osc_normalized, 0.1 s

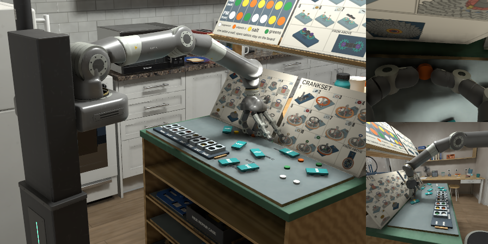R 803 -103 20, -1 -14 -99, -11 -98 14, 14, tips 0 -22 159, 30 124 157, 0 15 161, -30 121 160. Base. Camera -692 -1242 702, 65 69 -32, 73 -69 0

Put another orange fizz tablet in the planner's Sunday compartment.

[-0.004, -0.001, 0.025, 0.000, 0.000, 0.000, 1.00, 0.000, 0.009, -0.007, 0.000, -0.018, 0.017, 0.000, -0.007, -0.003, 0.000, -0.023, 0.020, 0.000, 0.000, 0.000]
